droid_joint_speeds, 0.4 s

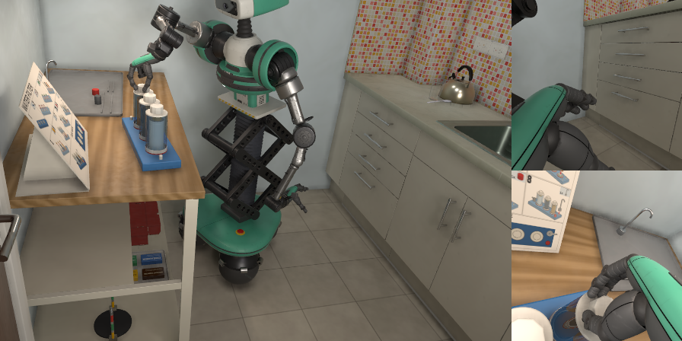R joints 122 -1 -101 68 82 -108 122, 560 25 1031, 3 1 -100, 51 -86 1, 20, tips 17 31 123, 23 62 123, 7 70 124, -10 43 56, -22 42 51. L joints -8 33 -40 54 58 -101 -127, -111 350 508, -77 31 -55, 60 63 -48, 96, tips 15 12 123, 21 -106 124, 4 -106 125, -13 -107 122, -28 -104 102. Torso joints 205. Base. Camera 1288 1376 1532, -63 -62 -47, -74 66 12

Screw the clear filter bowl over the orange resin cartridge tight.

[0.00, 0.01, 0.01, 0.04, 0.00, -0.01, 0.03, 0.79, 0.001, -0.018, 0.004, 0.000, 0.000, 0.000, 0.004, 0.033, 0.014, 0.000, 0.000, 0.000, 0.000, 0.000, 0.000, 0.00, 0.00, 0.00, 0.00, 0.00, 0.00, 0.00, 0.00, 0.000, 0.000, 0.000, 0.000, 0.000, 0.000, 0.000, 0.000, 0.000, 0.000, 0.000, 0.000, 0.000, 0.000, 0.000, 0.000, 0.000, 0.000, 0.000]
